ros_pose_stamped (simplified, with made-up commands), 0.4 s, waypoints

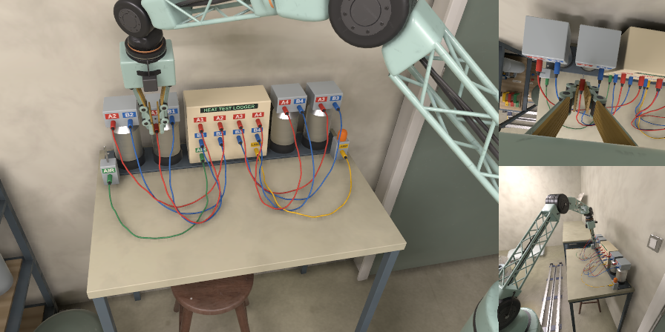R 783 -674 206, 0 -21 -98, -100 1 0, 12. Base. Camera 772 299 847, -20 -75 -63, -97 22 4
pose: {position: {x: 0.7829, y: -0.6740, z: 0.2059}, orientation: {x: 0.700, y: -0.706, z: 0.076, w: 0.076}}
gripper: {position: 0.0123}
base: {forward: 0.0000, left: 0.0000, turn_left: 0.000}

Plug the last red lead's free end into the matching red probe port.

pose: {position: {x: 0.7834, y: -0.6806, z: 0.2058}, orientation: {x: 0.698, y: -0.707, z: 0.078, w: 0.079}}
gripper: {position: 0.0000}
base: {forward: 0.0000, left: -0.0001, turn_left: 0.000}
